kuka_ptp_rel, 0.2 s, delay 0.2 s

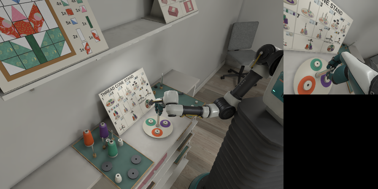R joints 23 -2 80 -38 -97 78, 487 -322 134, 1 1 -100, 10 -99 -1, 5, tips 15 36 124, 24 57 124, 5 54 124, -10 43 56, -22 42 51. Torso joints 458. Base. Camera 750 516 941, -14 -78 -61, -99 17 1

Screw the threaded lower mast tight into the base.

PTP_REL {A1 -1.19, A2 -0.11, A3 2.01, A4 -0.34, A5 1.42, A6 -3.72}
GRIP(10.3)
SET_thumb({thumb_x -0.8, thumb_y -7.2, thumb_z 1.2})
SET_index({index_x 1.3, index_y 4.8, index_z 0.4})
SET_middle({middle_x -0.1, middle_y 4.2, middle_z 0.4})
